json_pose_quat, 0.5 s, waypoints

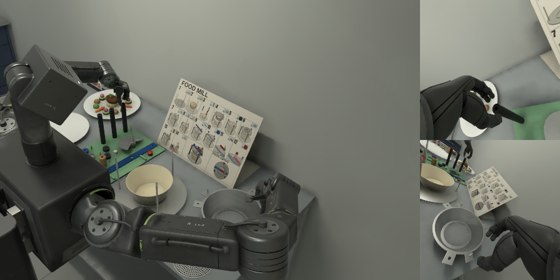R 522 -296 209, 4 7 -100, 73 68 7, 40, tips 12 13 104, 20 65 105, 5 65 105, -9 34 56, -18 33 50. L 640 495 170, 0 0 -100, -90 -43 0, 32, tips 12 -17 105, 20 -61 105, 5 -61 105, -8 -33 55, -18 -33 50. Base. Camera -223 -688 1063, 62 50 -60, 66 -75 5
{"right": {"position": [0.522, -0.296, 0.209], "rotation": [0.004, 0.395, 0.918, 0.039], "gripper": 0.040, "thumb": [0.012, 0.013, 0.104], "index": [0.020, 0.065, 0.105], "middle": [0.005, 0.065, 0.105], "ring": [-0.009, 0.034, 0.056], "little": [-0.018, 0.033, 0.050]}, "left": {"position": [0.640, 0.495, 0.170], "rotation": [0.002, -0.844, 0.536, 0.000], "gripper": 0.032, "thumb": [0.012, -0.017, 0.105], "index": [0.020, -0.061, 0.105], "middle": [0.005, -0.061, 0.105], "ring": [-0.008, -0.033, 0.055], "little": [-0.018, -0.033, 0.050]}, "base": [0.000, 0.000, 0.000]}

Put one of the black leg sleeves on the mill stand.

{"right": {"position": [0.533, -0.340, 0.211], "rotation": [0.001, 0.422, 0.907, 0.003], "index": [0.020, 0.066, 0.105], "middle": [0.005, 0.066, 0.105], "little": [-0.018, 0.033, 0.049]}, "left": {"middle": [0.005, -0.062, 0.106], "little": [-0.017, -0.032, 0.051]}}
